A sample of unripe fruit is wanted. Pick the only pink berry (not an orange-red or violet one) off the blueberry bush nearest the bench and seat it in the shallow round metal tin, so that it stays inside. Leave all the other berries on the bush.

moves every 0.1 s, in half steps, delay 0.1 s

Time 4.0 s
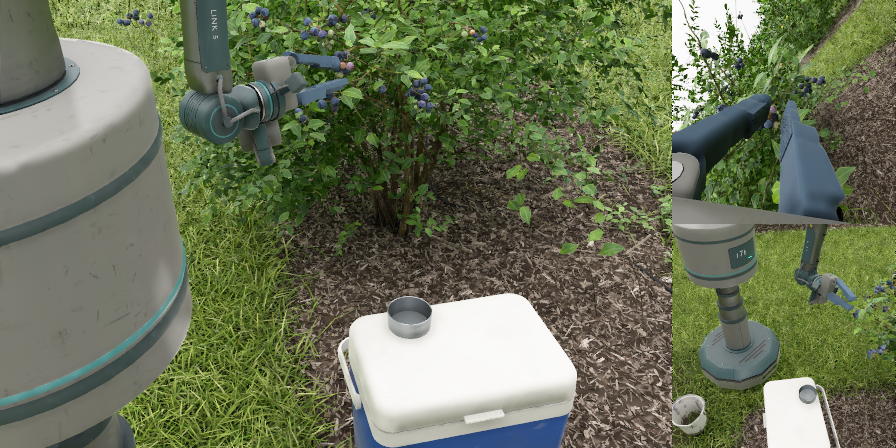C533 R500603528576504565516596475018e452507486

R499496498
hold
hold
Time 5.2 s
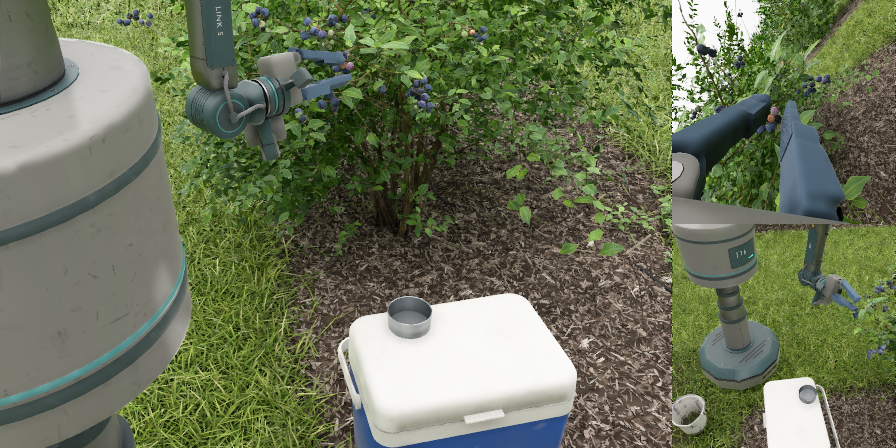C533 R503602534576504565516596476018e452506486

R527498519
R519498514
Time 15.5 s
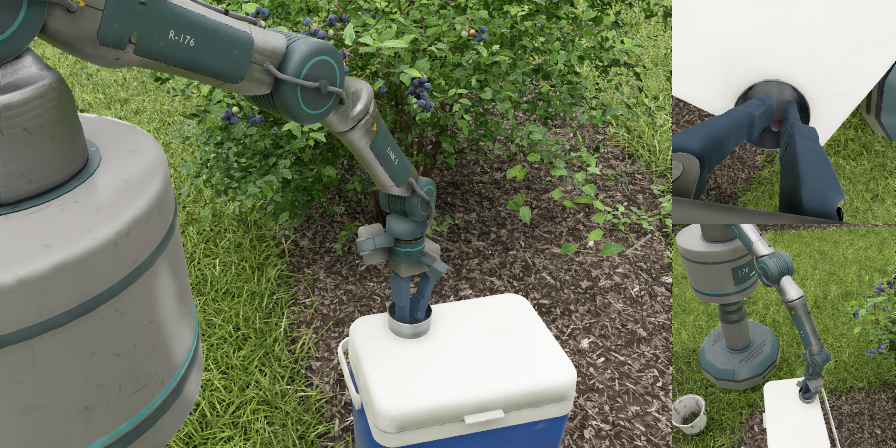C533 R527711492499599486412493454012e484576454

R499502498
hold
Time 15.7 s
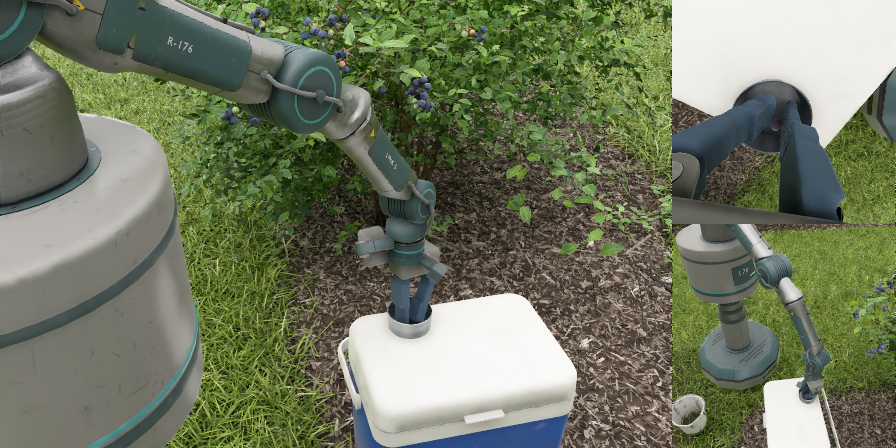C533 R527712492499599486412493454012e483579453

hold
R499500498500500500504
hold
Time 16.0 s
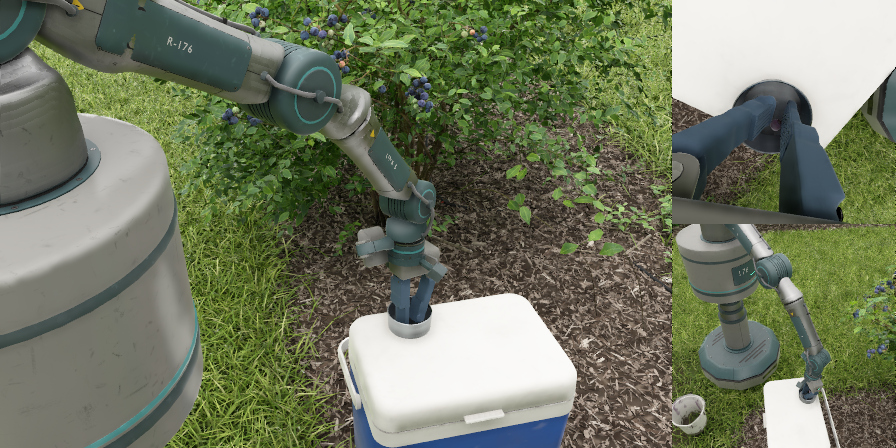C533 R527712492499599486412493454012e483579453

R497498497
R497494497
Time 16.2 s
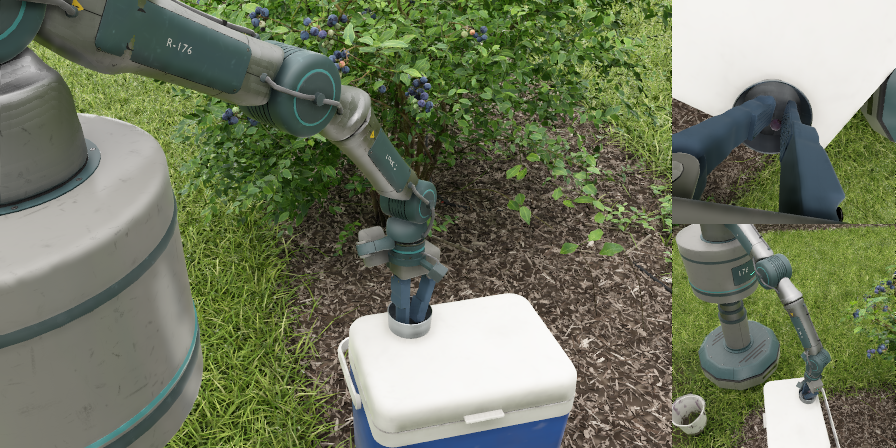C533 R527712492499599486412493454016e482579453

R497482499
R499466498
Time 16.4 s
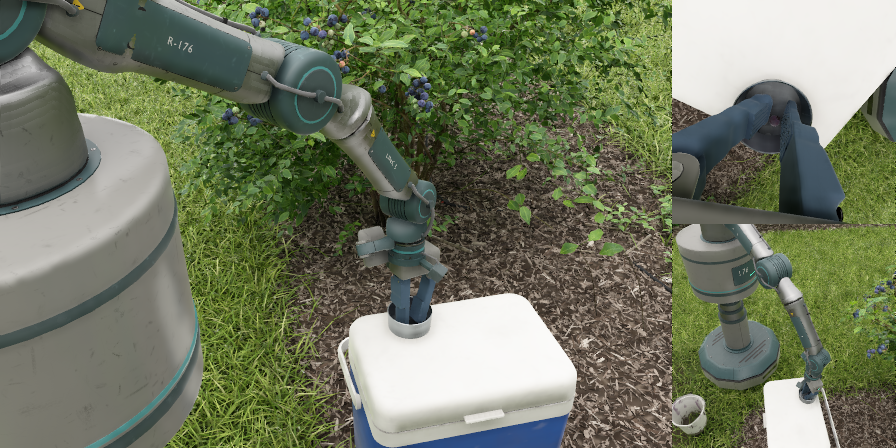C533 R527712492499599486412493454016e483578454

R500446500
R499426498
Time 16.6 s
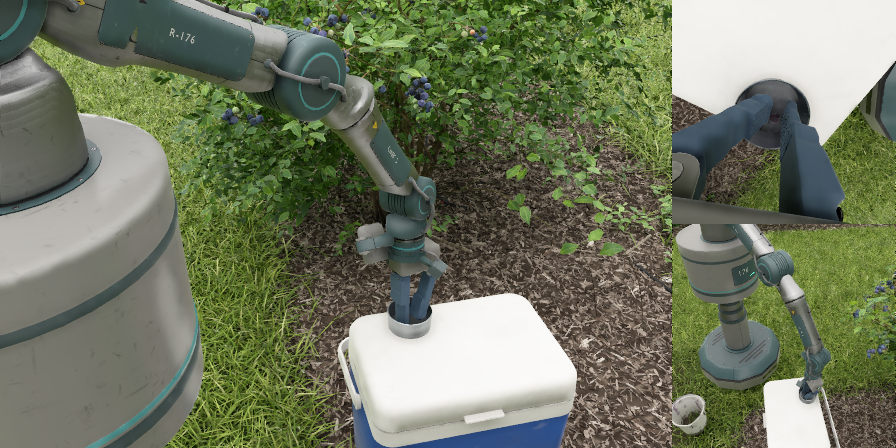C533 R527709492499599486412493454016e485573455

R500410500500500500529
R500404500
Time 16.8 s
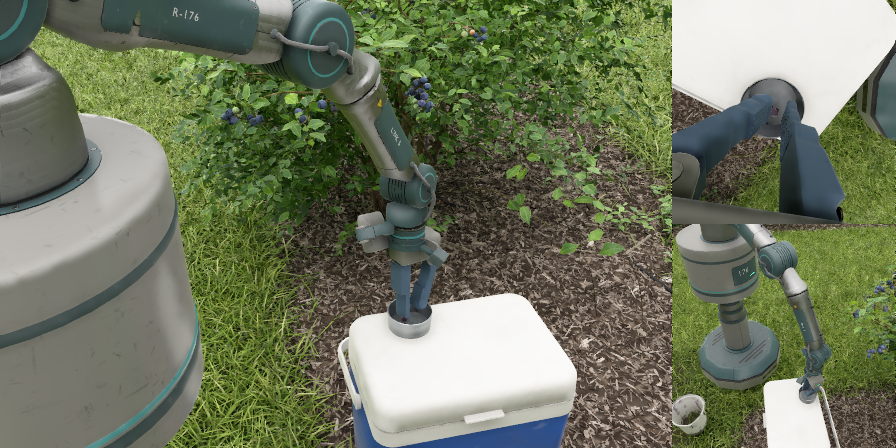C533 R527702492500599487412494454016e488562458

R497412499
R497426499
